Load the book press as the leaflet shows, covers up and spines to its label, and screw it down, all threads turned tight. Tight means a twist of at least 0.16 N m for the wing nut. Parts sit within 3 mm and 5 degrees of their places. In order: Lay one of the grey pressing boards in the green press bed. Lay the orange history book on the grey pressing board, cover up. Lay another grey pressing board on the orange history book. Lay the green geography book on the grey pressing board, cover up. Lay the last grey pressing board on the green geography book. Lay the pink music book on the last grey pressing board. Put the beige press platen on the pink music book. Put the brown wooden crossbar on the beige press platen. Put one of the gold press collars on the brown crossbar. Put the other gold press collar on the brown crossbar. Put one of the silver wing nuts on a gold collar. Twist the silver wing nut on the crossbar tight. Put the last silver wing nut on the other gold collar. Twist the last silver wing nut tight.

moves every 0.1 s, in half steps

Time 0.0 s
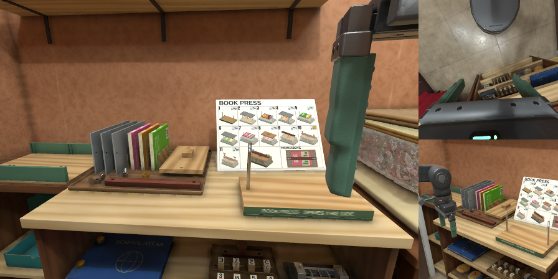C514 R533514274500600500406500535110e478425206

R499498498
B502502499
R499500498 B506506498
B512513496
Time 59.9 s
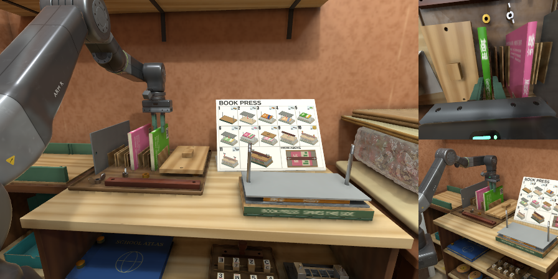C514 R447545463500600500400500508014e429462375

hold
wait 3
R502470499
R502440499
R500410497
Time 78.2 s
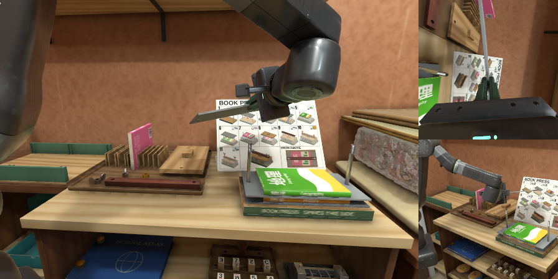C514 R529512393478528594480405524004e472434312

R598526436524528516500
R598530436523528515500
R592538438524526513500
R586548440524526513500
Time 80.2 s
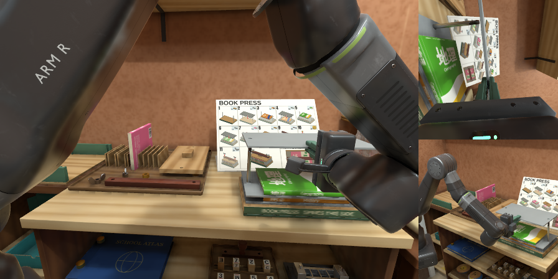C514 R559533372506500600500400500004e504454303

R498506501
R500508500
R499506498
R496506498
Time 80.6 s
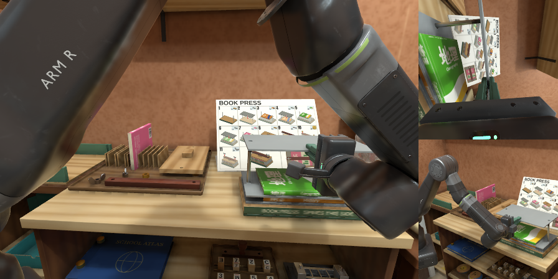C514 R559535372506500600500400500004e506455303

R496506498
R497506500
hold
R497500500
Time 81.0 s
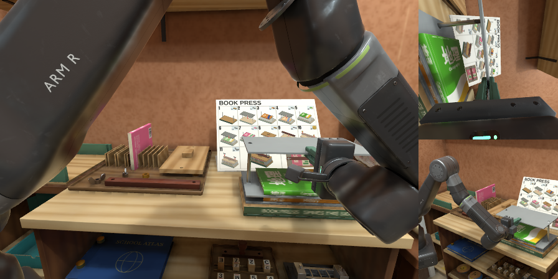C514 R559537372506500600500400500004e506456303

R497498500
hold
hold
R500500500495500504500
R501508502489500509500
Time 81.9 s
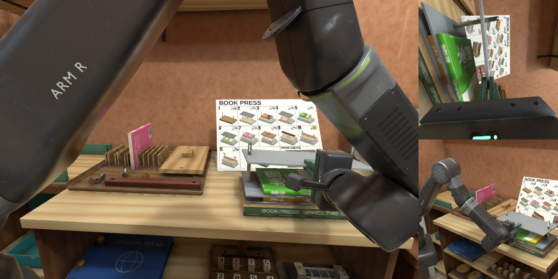C514 R560547372505510599503400509005e509460305

R500556500495500494500
R500538500
R500518500
hold
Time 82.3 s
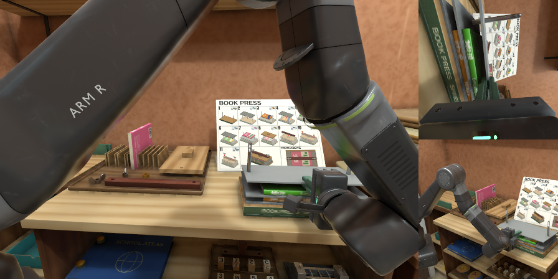C514 R559556372506511599501401511004e513465305

hold
R497498500502500499500
hold
hold
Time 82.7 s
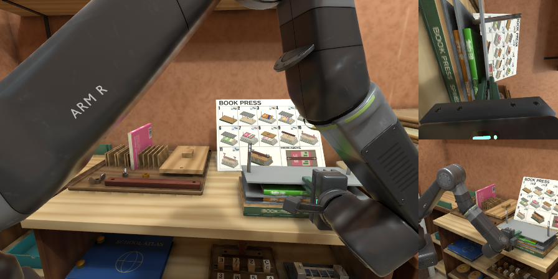C514 R559556372506511599501401511004e514465305

hold
R497496500500500500513
hold
hold
hold
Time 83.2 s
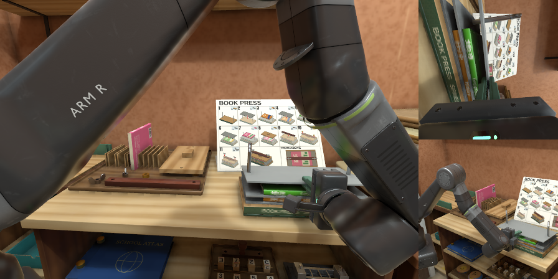C514 R559556372506512599501401512004e513465305

hold
hold
hold
hold
R499500480
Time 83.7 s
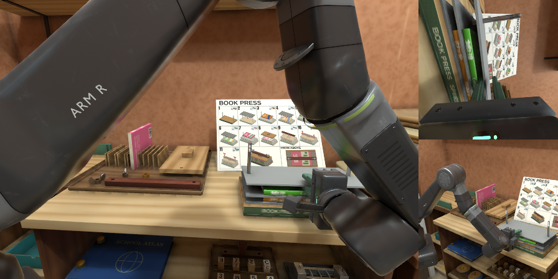C514 R559556372506511599501401511018e513465305

R499500462497500500500
R498490452
R493478451
R480456473493490495500
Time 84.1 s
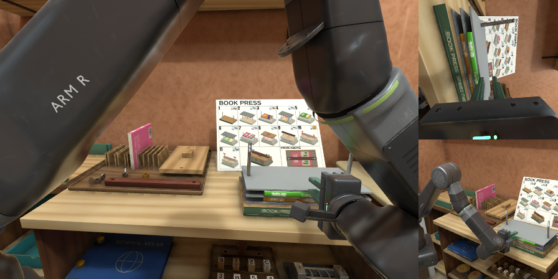C514 R559553362505513599500401513017e512463300

R464438504485480489500
R452434548479474484500
R445444581476470484500
R442454599476468481500
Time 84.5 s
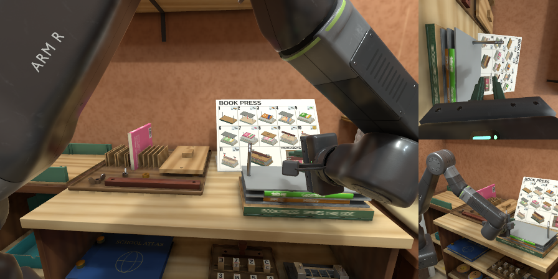C514 R548541375487529595485405527017e499450306

R443460600476470481500
R439464599477470482500
R435466597477470482500
R433468594479472481500
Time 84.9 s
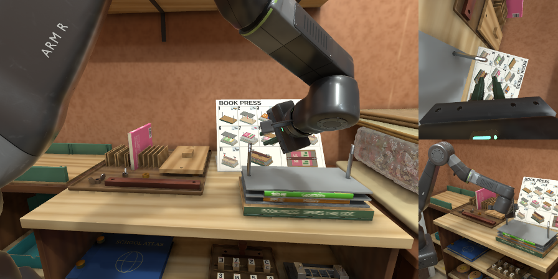C514 R536533397472548583465414538017e487444319

R426470589479472481500
R418470583479474481500
R410472576479474481500
R403474569479474481500
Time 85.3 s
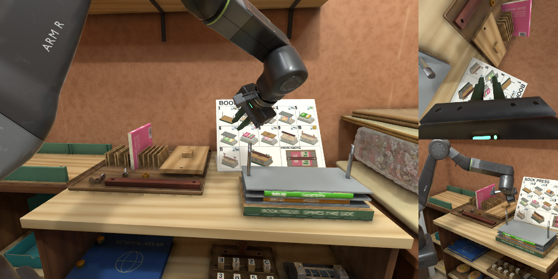C514 R520528413465563569448425542017e474440329

R401476565479474481500
R400474564480474483500
R399476560480474483500
R399478557479476481500
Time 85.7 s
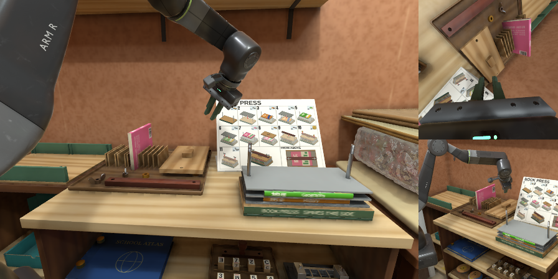C514 R496522429463580548429443540017e461438336

R399478557480476480500
R397478555482476481500
R396478554482478481500
R398478552483478480500
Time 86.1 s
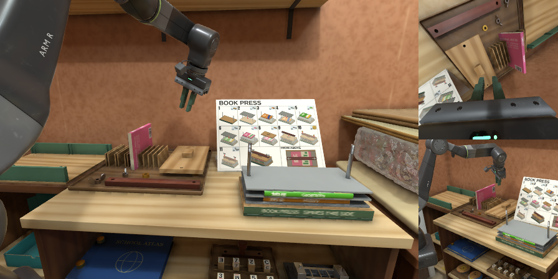C514 R474518442469590529415460534017e449439345

R396478551483478480500
R398478550483478480500
R398480550483478477500
R397480548485480476500
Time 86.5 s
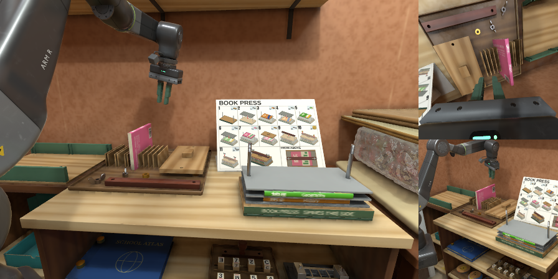C514 R451513454481597512405479522017e438444356

R397480545486480478500
R403482540488480479500
R412484535490484479500
R431488527493488485500
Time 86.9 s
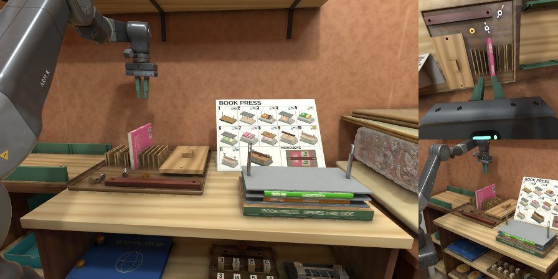C514 R431510463496600502401496511017e424455368

R453492516494492490500
R480496507498496494500
hold
hold
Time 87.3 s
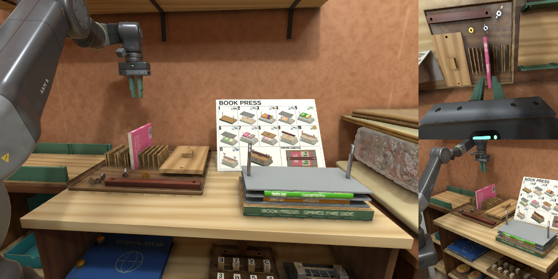C514 R427509465500600500400500508017e420460373

R500498497
hold
hold
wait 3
R503498495
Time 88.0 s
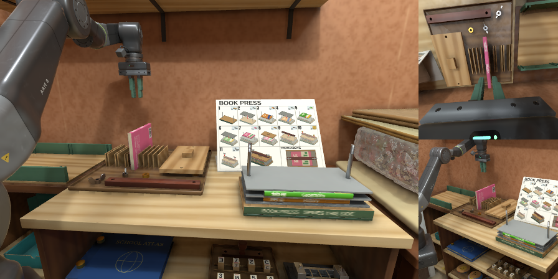C514 R426509465500600500400500508017e420460373

hold
hold
hold
R502520496500498500515
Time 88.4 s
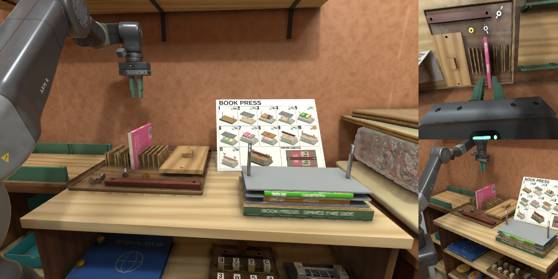C514 R427509465500600500400500508017e420460372

R503546497
R502568499
R502582499
R502588496
